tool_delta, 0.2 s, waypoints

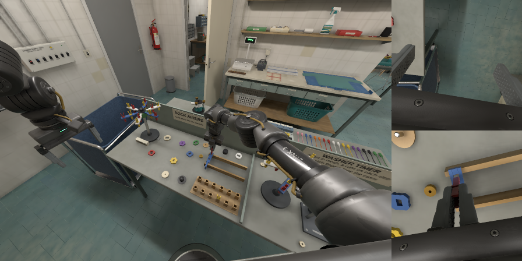R 108 665 537, 0 100 0, 90 0 -44, 8. L -391 356 279, 0 100 0, -51 0 -86, 110. Base. Camera 1625, 0 69 73, 100 0 0

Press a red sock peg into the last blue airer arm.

R500500500500500500492 L500500500 B500500500
